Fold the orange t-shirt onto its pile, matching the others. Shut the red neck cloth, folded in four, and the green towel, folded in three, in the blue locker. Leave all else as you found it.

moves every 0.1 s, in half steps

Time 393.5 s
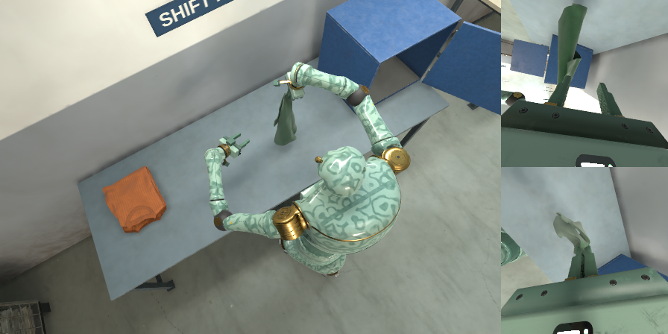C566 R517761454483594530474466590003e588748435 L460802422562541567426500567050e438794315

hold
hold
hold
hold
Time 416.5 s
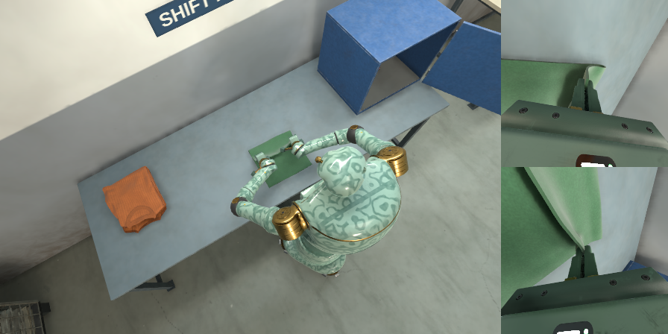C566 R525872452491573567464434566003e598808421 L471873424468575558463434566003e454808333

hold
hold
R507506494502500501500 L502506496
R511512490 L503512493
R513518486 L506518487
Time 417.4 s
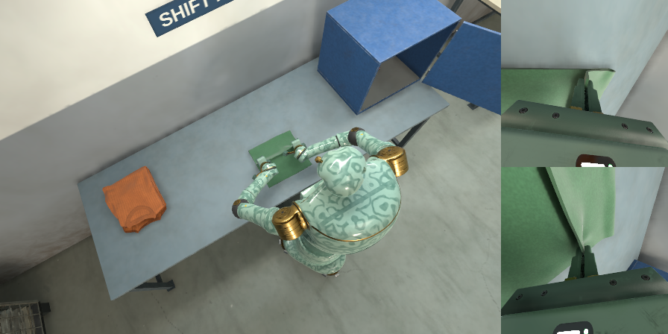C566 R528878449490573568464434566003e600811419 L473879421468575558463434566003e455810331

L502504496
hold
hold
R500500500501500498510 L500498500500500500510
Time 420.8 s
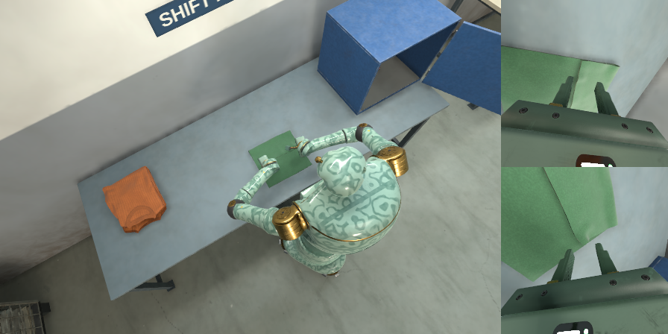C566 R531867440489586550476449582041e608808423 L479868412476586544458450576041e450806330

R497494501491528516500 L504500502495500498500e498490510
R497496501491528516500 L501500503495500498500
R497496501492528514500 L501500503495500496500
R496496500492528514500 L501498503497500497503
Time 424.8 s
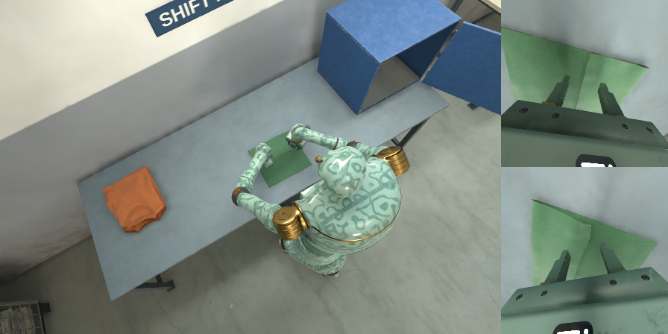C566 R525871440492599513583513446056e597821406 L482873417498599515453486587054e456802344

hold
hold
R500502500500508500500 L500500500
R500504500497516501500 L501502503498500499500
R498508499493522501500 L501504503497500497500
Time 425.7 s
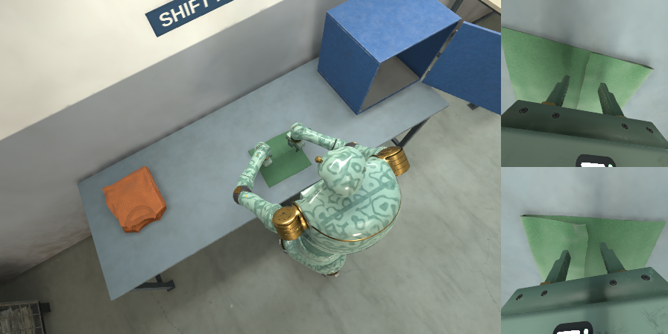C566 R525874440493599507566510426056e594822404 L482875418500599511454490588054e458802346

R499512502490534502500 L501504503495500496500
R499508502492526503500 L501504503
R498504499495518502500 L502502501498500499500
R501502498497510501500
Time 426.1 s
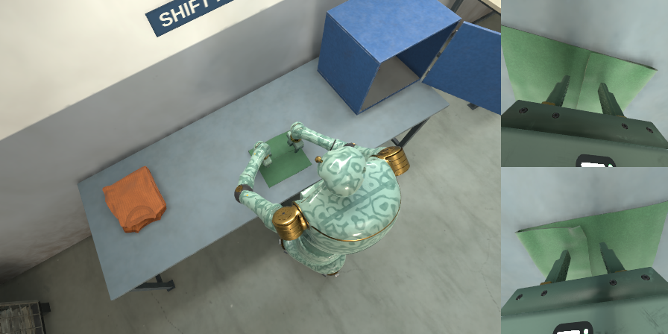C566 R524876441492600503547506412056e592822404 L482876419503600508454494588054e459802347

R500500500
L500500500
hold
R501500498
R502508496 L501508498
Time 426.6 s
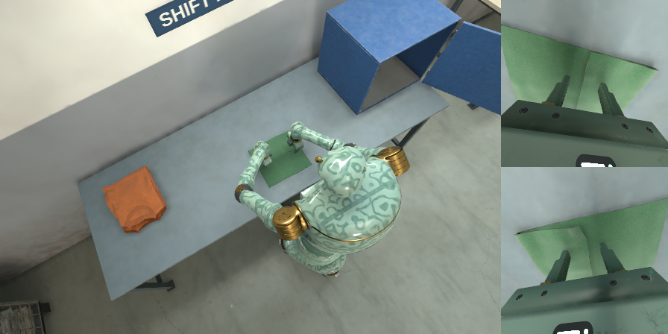C566 R524876440492600503546506411056e592822403 L482876419503600508454494588054e459802347

R504518495 L502518496500502500500
R504522495 L504524495
R503520497 L503522497500502500500
R503512497 L501512498
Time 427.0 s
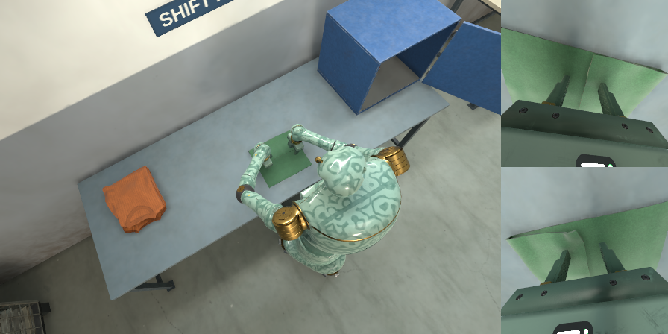C566 R525881440492600503546506411056e593822403 L483881418503600508455494589054e461804347

R501504498 L501504498
hold
hold
hold
R500502500 L500500500
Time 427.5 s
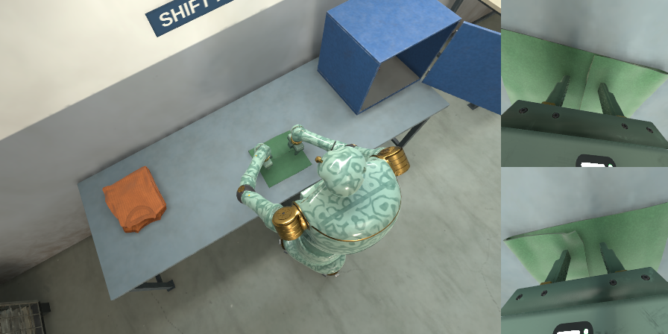C566 R525881440492600503546506411056e593823403 L483882418503600508455494589054e461805347

R500504500 L500504500
R500504500 L500506500
R500506500 L501506498
R500506500 L501506498
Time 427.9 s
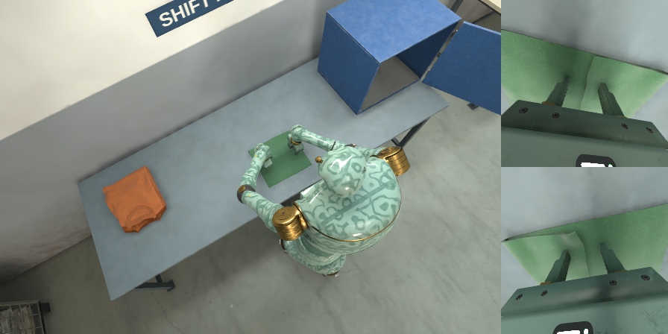C566 R525882440492600503546506411056e592822403 L483882418503600508455494589054e462805347

R500506500
R500506500
R500506500 L500506500
hold
R500506500500502500500
hold
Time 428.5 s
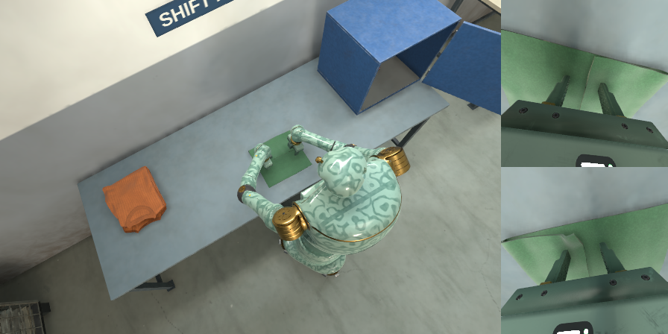C566 R525883440492600502546506411056e592822403 L483882418503600508455494589054e462805348

hold
R500506500500500500494 L500506500498500499496
R499506502
R498504505500500500495 L499504502500500500493
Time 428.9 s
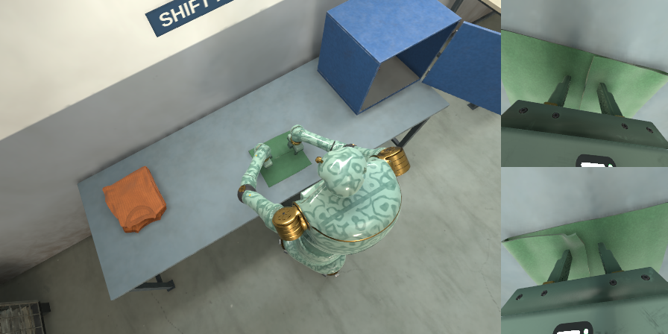C566 R525883440493600502546505411050e592822403 L483883418503600507455495589051e462805348

R497504507 L498506504
R497506507502500501494 L498506505500500500494
R498506505 L495504506
R499504506502500501494 L496504505502500501495
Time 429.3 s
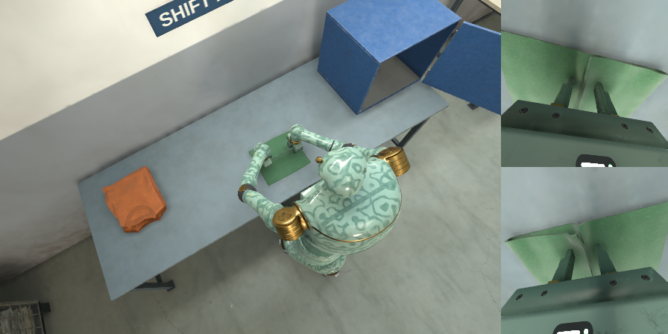C566 R524883441492600503546506411033e591821403 L482882419503600508455494589034e463805349

R497506507 L497506507
R498506505504500502495 L498506505502500501494
R498506505 L497506507502500501500
R499506506504500502494 L496506505504500502495
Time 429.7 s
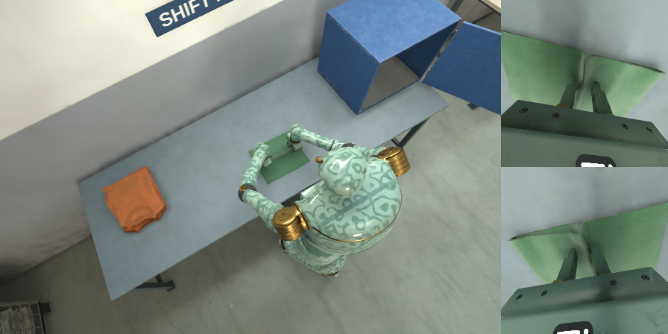C566 R524883442491600505546508411028e591821404 L482883420502600509455493589028e463805349

R497506507 L495504506504500502500
R498504505504500502494 L496506505504500502494
R497506507505500502500 L497506507504500502500
R499506508505500502493 L498504505505500504493
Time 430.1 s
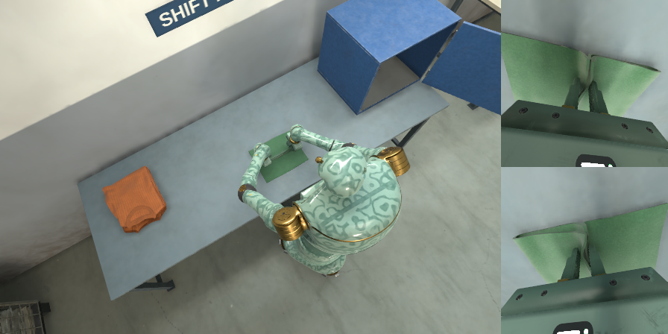C566 R523883444490599508546512412014e591821404 L481882422501599512455489589013e463805348

R499506506505500502500 L495506506505500504500
R499506506505500502493 L495506506505500502495
hold
R500508504500500500495 L499506502502500501495
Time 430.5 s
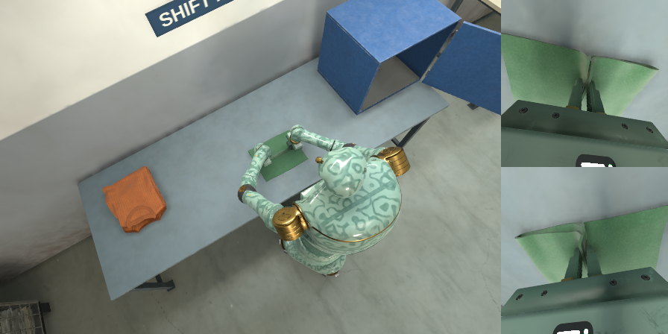C566 R522883445488599511545515412010e592822404 L480882423499599516456486588008e462805348

R501506503500500500495 L499506502500500500495
R502508501500500500495
R502508501
hold
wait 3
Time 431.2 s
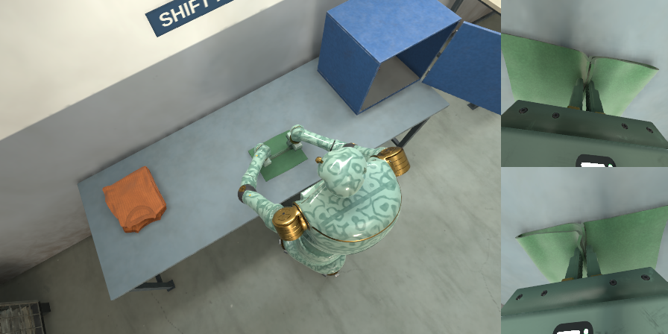C566 R522882445488599511545515412009e592821404 L480882423499599516456486588008e462805348

R503488499 L499488502500498500500
R503468497499502497500 L499468502502498501500
R503454497500502500500 L499450502504498502500
R502444495505500502500 L500442496505500504500
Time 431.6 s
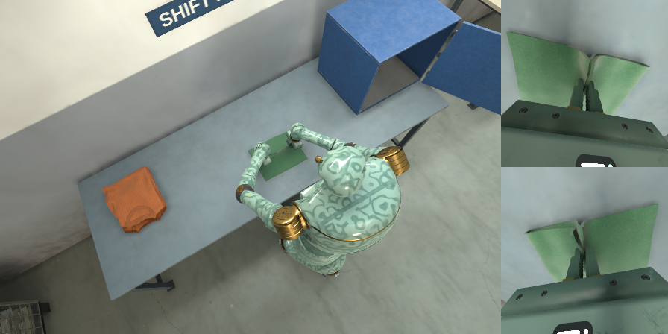C566 R522877445488599511545515412007e593822404 L480877423498599517455484588007e459803347

R505446494507500503500 L503444493505500504500
R505454494 L503454493505500502500
R503474497502500501500 L502474496
L501492498
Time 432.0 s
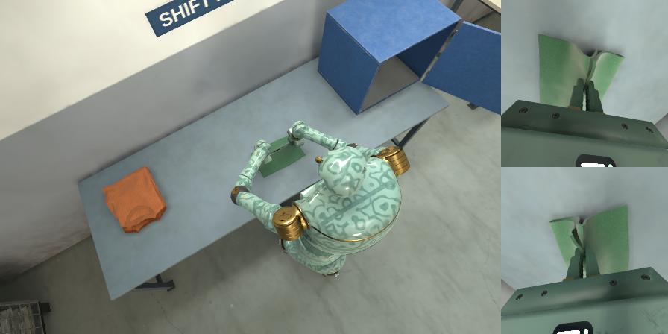C566 R523867444486598514544519412007e595823404 L481867422496598520455480587007e455800345

R500500500
hold
hold
hold
R501486498504498502500 L501486498504500502500
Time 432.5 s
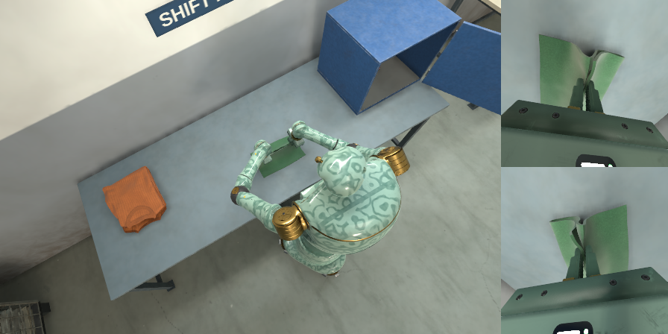C566 R523867444486598514544519412007e595823404 L481867422496598520455480587007e455800345

R503470497509498504500 L503472497508498506500
R504452495515498507500 L504452495514498508500
R504440495520498509500 L507440494517498510500
R504436495523498513500 L507436494521498512500
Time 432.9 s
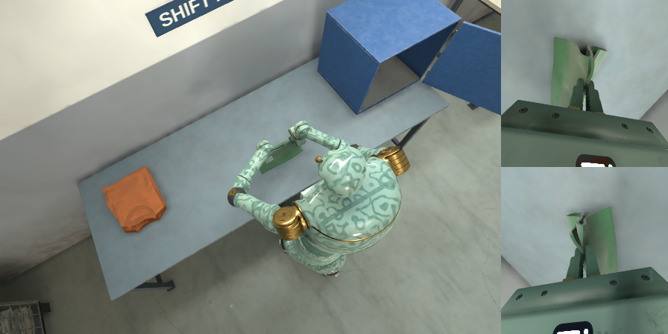C566 R523858443481595524545530416007e599824403 L481858421491595529455470584007e451798342

R506442496525498513500 L507442494525500513500
R504448500527498514500 L505450498527500514500
R504452502530498516500 L504456500529498518500
R504458502532500517500 L506460501531498518500
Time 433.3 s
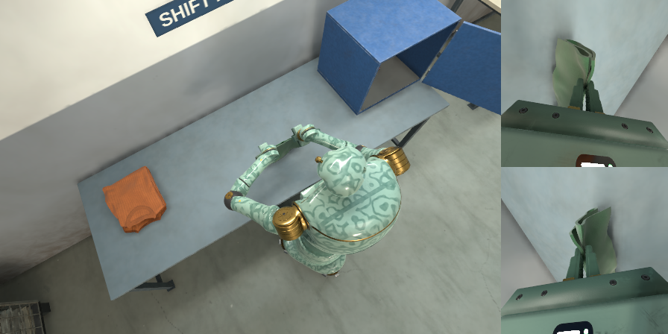C566 R524846443471586541541550424007e605826402 L483847421481586547459450576007e448797338

R505462502532498517500 L506462501531498518500
R505470502530498516500 L505470502530498516500
R503476503527498514500 L505478502527498514500
R504484502521498512500 L504484502521500512500
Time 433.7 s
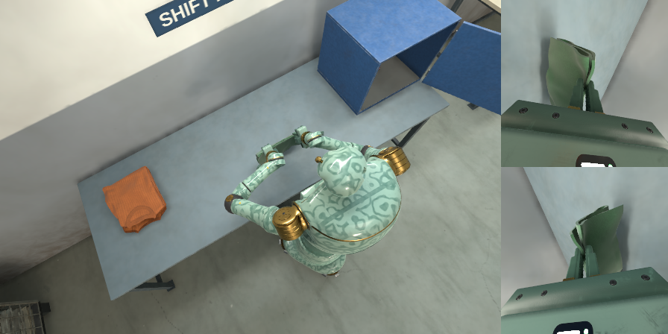C566 R525840444461571558535570438007e614826402 L484840421471572564465430563007e448800335

R502490501514498508500 L502490501514500508500
R500496500506500505500 L503496499507500503500
L500500500504500502500
R500500500502500501500 L500500500
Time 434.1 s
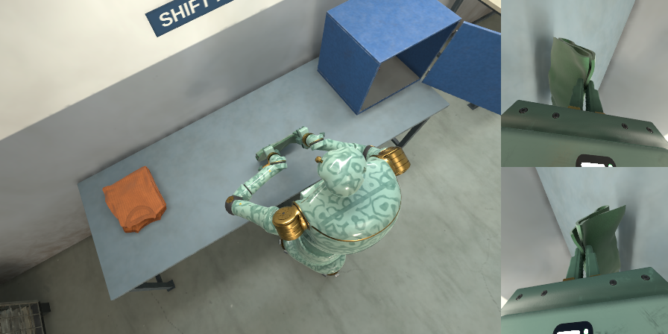C566 R525839444458566562532575442007e617826401 L484839421469566568468425558007e449801334

hold
hold
hold
hold
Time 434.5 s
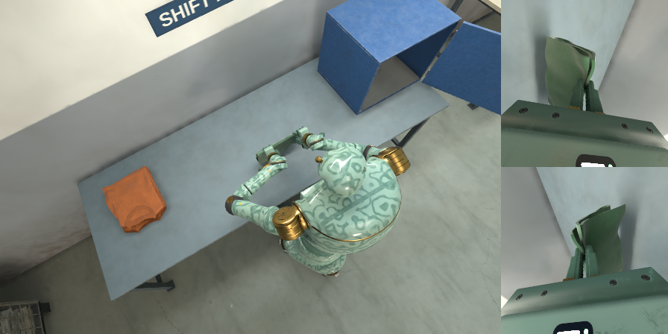C566 R525839444458566563532575443007e617826402 L484839421469566568468425558007e449801334

hold
hold
hold
hold
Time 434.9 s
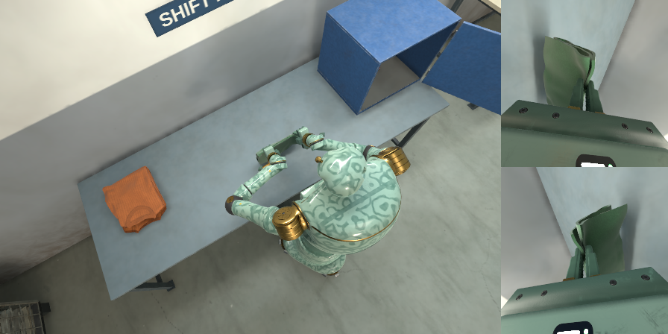C566 R525839444458566563532575443007e617826402 L484839421469566568468425558007e449801334

hold
hold
hold
hold
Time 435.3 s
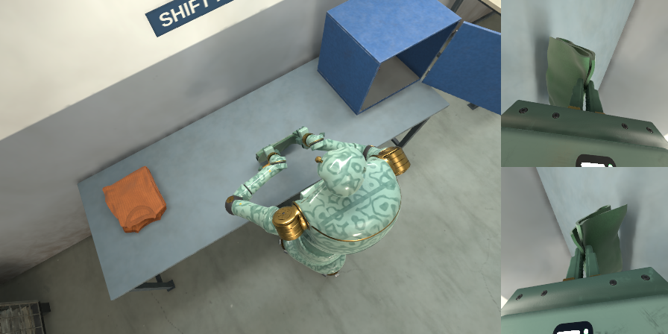C566 R525839444458566563532575443007e617826402 L484839421469566568468425558007e449801334

hold
hold
B499496500
B496490500
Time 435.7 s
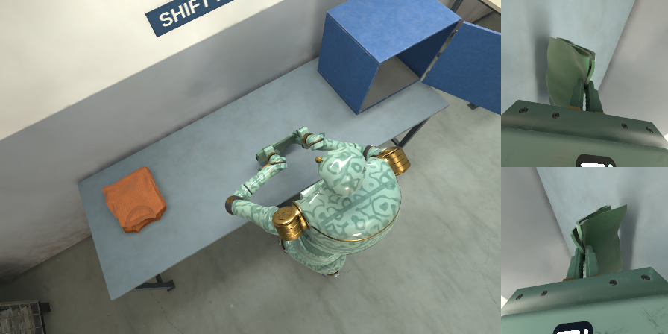C566 R526839444458566563532575443007e617826402 L485839421469566568468425558007e449801334

R504498500 B494483500
B492476500
B491471500
B489466500
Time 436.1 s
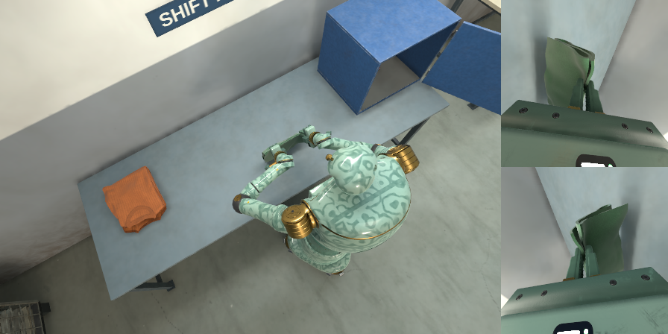C566 R536839446458566563532575443007e627826403 L495839423469566568468425558007e459801336

B487461501
B486456501
B485454500
B484452500
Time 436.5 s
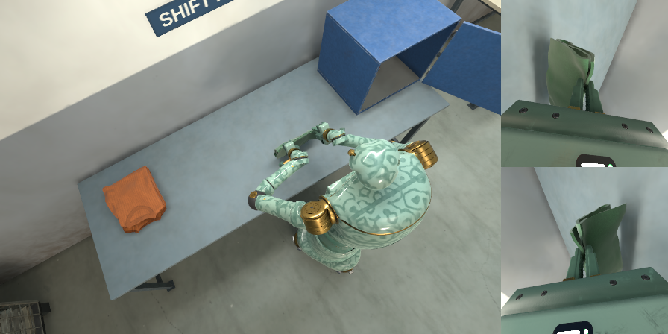C566 R552839449458566563532575443007e646826407 L511839426469566568468425558007e478801339

B484451501
B484450501
B484451500
B485453500
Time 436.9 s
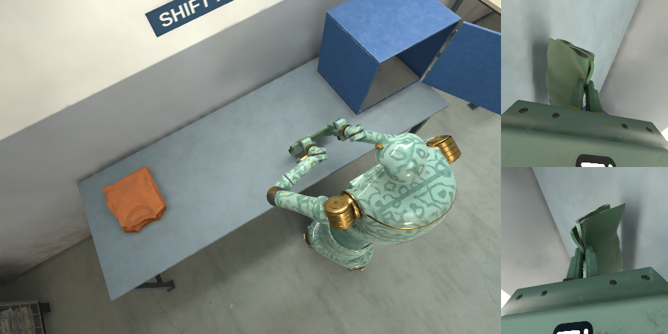C566 R576839454458566562532575443007e667826411 L535839431468566568468425558007e499801343

B486455500
B487460500
B488464501
B490468501
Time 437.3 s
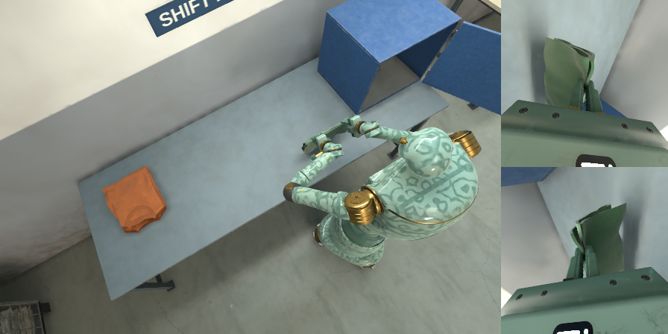C566 R594839457458566562532575443007e685826415 L553839434468566568468425558007e517801347

B492473500
B493480500
B495487500
B498494500
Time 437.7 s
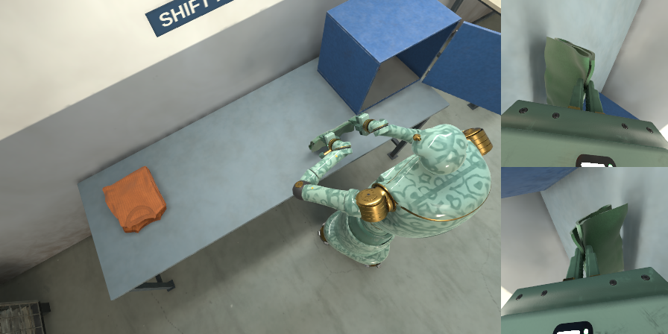C566 R603839459458566562532575443007e695826417 L562839436468566568468425558007e527801349

B500496499
B501491497
B502482494
B503474492
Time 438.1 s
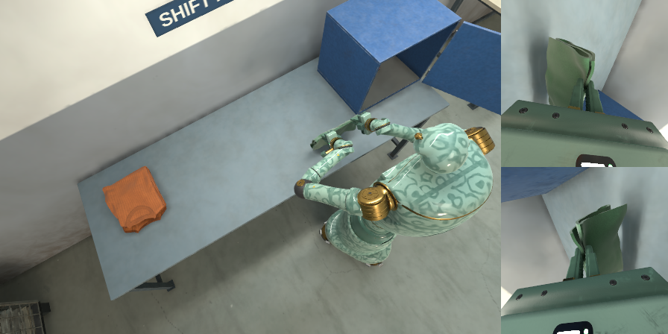C566 R606839461458566563532575443007e699826419 L565839438469566569468425558007e531801352

B503466489
B503459487
B504453485
B505447483
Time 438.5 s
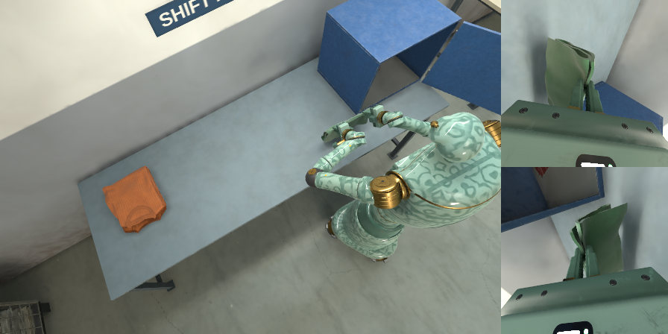C566 R623839471460566564530575442007e716826426 L582839449471566570470425559007e545801366

B505442482
B505440481
B505438480
B505438480
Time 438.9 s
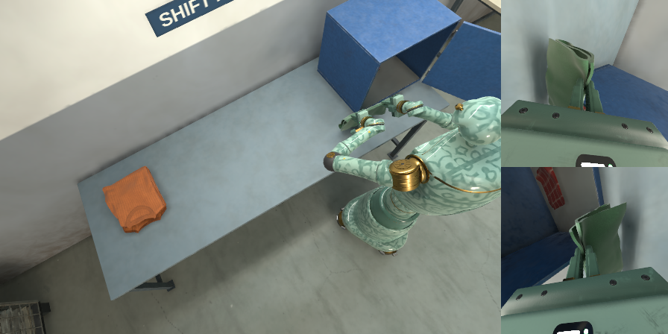C566 R656839487464566566527575440007e742826436 L612839469476566571474425560007e568801385

B505440481
B505442482
B504445483
B504450484
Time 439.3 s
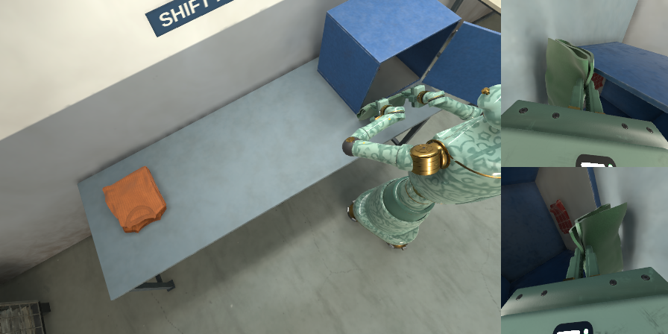C566 R685839500468566568523575438007e768826444 L641839484479566572477425562007e592801403

B504455486
B503463488
B503470490
B502479493
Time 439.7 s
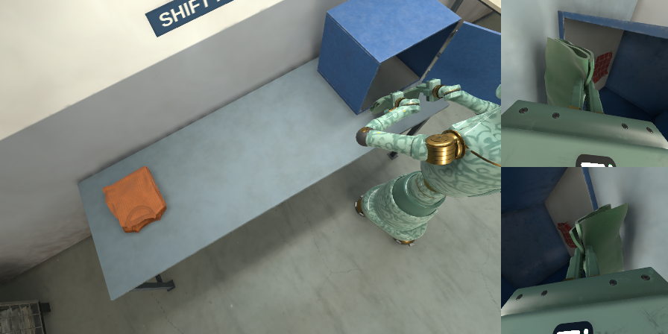C566 R705839508470566569521575438007e786826449 L660839493482566573479425563007e608801414

B501487496
B501495498
B505500500
B512502501
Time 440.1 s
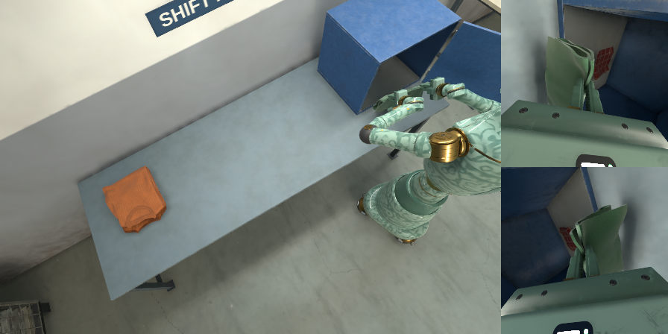C566 R708838510471565570521576438007e789826450 L664839495483566573480425563007e611801417

B518502500
B521503500
B522503500
B521502500
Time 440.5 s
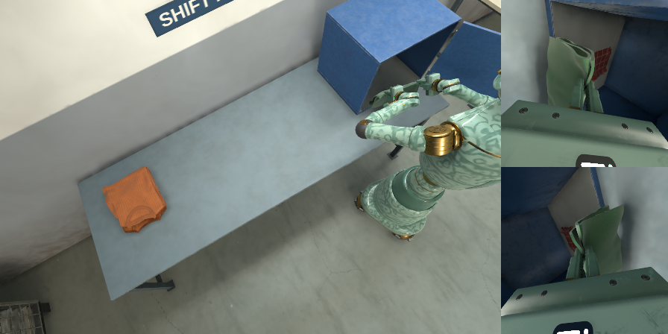C566 R705839518471566570521575438007e786826458 L660839504483566573480425563007e608801425

B516502500
B509501500
hold
hold
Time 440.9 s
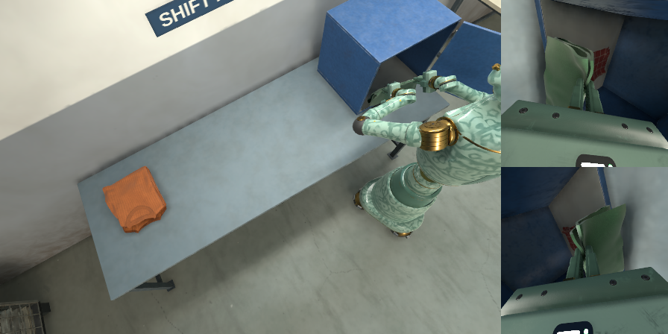C566 R703839522471566570521575438007e784826462 L658839508483566573480425563007e606801429

hold
hold
hold
hold
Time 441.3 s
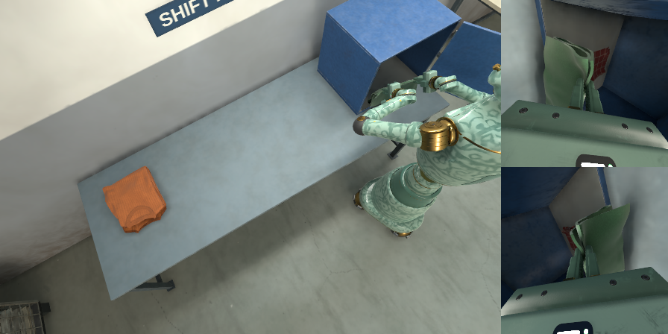C566 R703839522471566570521575438007e784826462 L658839508483566573480425563007e606801429

hold
hold
hold
hold
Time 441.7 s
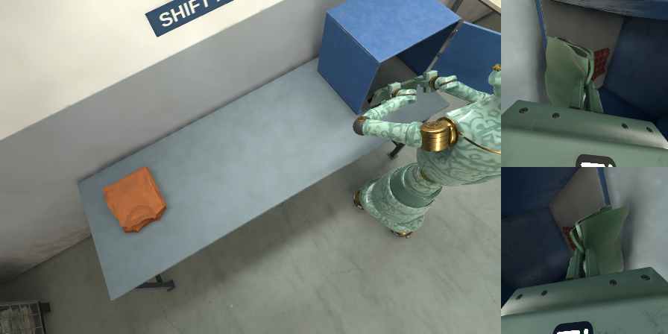C566 R703839522471566570521575438007e784826462 L658839508483566573480425563007e606801429

hold
hold
hold
hold
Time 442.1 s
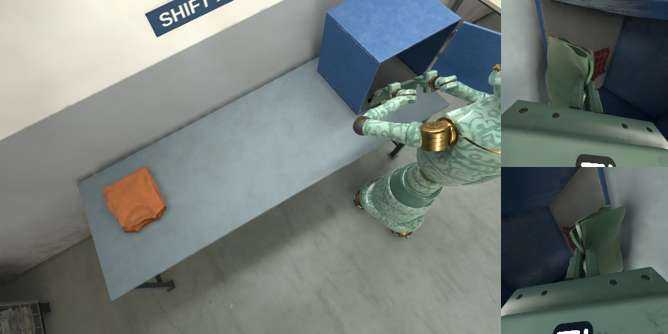C566 R703839522471566570521575438007e784826462 L658839507483566573480425563007e606801429

hold
hold
hold
hold
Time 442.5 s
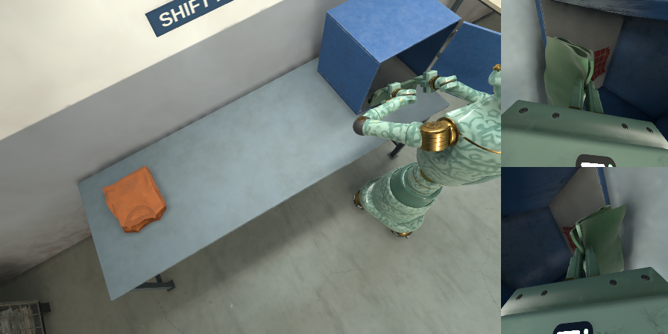C566 R703839522471566570521575438007e784826462 L658839507483566573480425563007e606801429

hold
hold
hold
hold
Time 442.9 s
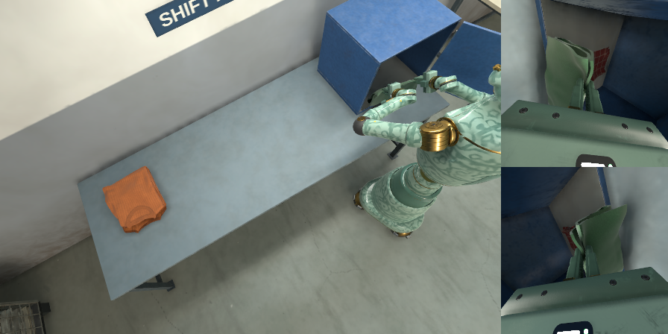C566 R703839522471566570521575438007e784826462 L658839507483566573480425563007e606801429

hold
hold
R501498507 L500498504
R501498518502498501500 L501498512502496501500
R500498533502494501500 L504498521502494501500
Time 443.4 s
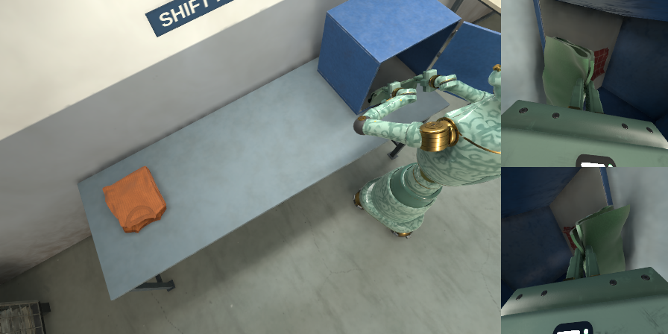C566 R703839524470565570521576438007e784826463 L658839509481565573479424562007e607801430

R498498543502492501500 L505498528502492501500
R497496551504490502500 L501496536504492502500
R495498555504490502500 L499496537504490502500
R492496556503490503500 L496498538504490502500
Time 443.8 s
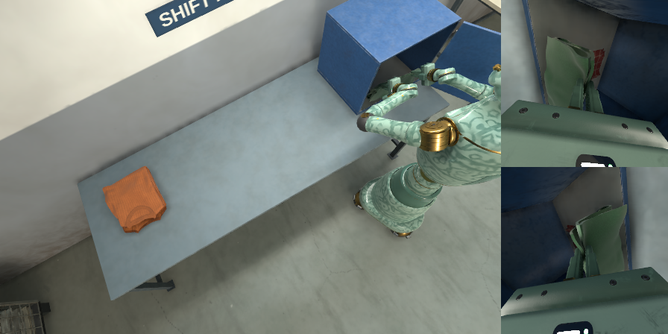C566 R702839534466564569525577441007e786821470 L658838516477564573476423559007e612802434

R489496552503490503500 L493498539504490502500
R485496552505492502500 L491498540504492502500
R483498552505492502500 L487498538504492502500
R480498550504494502500 L484498541505494502500
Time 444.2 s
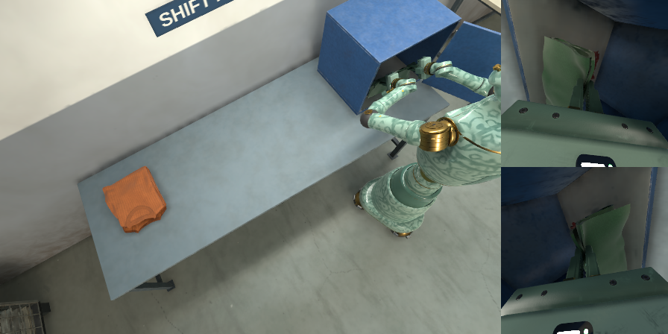C566 R698838547460561568527579445007e784816476 L656838526470562573473422556007e616802438

R480498550504496502500 L483498543505496502500e511484520
R476498553505496502500 L479500546504496502500
R476500553505494502500 L479500546504496502500
R476502548 L478502545504496502500
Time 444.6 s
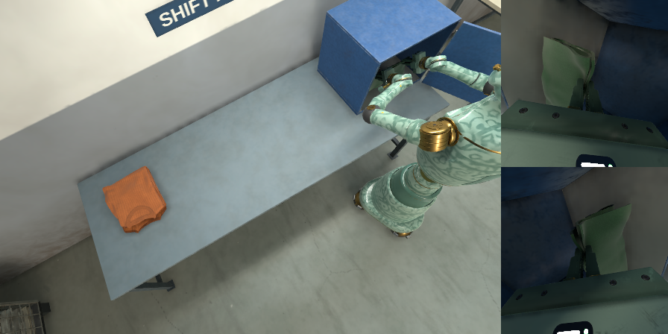C566 R693839559457559568528580448007e779812481 L652839536467560573472420553007e619799443

R474504548504496502500 L478502545504496502500
R473510549 L474510548504498502500
R473516549 L474518548
R480526535 L478526534
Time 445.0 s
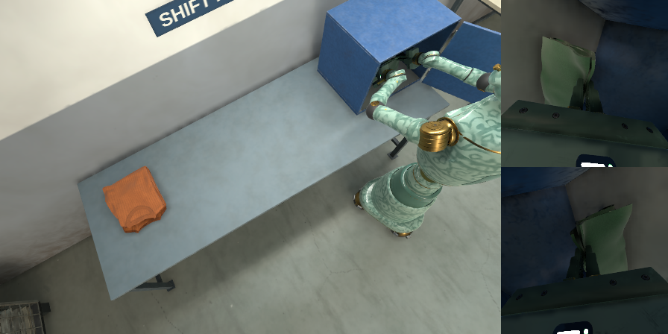C566 R688842569456558568528581449007e770807485 L646842546465558574472419551007e623797447

R489534515 L490534513
R505534489500500500500 L506534487501500498500
R517528466498500499500 L517528466499500497500
R525520454496500498500 L525522454496500498500e490514484
